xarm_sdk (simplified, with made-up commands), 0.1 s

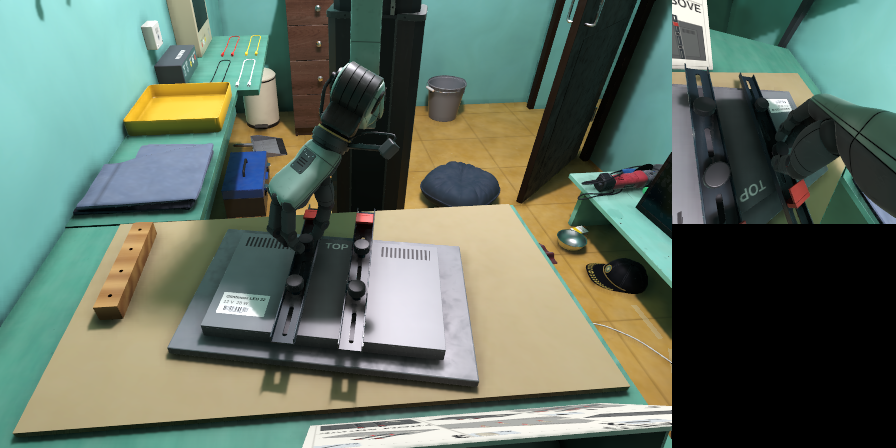R 576 -29 108, -1 0 -100, 72 -69 -1, 23, tips 19 35 149, 31 77 150, 8 77 149, -13 52 67. Base. Camera 1128 142 595, -76 -16 -62, -20 98 -1
arm.set_servo_cartesian([575.6, -28.7, 107.8, -179.5, 0.2, 46.2])
arm.set_gripper_position(172)
arm.move_thumb(18.8, 34.6, 148.7)
arm.move_index(31.0, 77.3, 149.7)
arm.move_middle(8.0, 76.6, 149.3)
arm.move_ring(-13.4, 52.1, 67.0)
base.move(0.0, 0.0, 0.0)

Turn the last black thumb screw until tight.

arm.set_servo_cartesian([575.8, -28.8, 107.7, -180.0, 0.2, 64.2])
arm.set_gripper_position(214)
arm.move_thumb(18.9, 31.6, 147.8)
arm.move_index(30.9, 78.8, 150.2)
arm.move_middle(8.1, 80.2, 149.3)
arm.move_ring(-13.4, 52.2, 66.9)
